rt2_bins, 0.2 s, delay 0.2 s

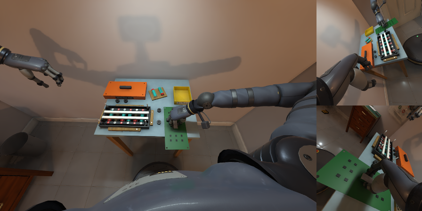R 345 -172 18, -2 2 -100, 25 97 1, 19, tips 15 30 125, 24 63 126, 6 64 125, -10 42 56, -22 42 51. L 576 360 233, 0 0 -100, -7 100 0, 36, tips 15 -21 125, 24 -72 125, 6 -72 126, -10 -40 66, -22 -39 60. Base. Head -14 55. Camera 120 -17 564, 56 -14 -82, -24 -97 0

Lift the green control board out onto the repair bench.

0 128 128 132 128 128 128 190 128 128 128 128 128 128 128 128 128 128 128 128 128 128 128 128 128 128 128 128 128 158 128 128 128 128 128 128 128 128 128 128 128 128 128 128 128 128 128 128 128 128
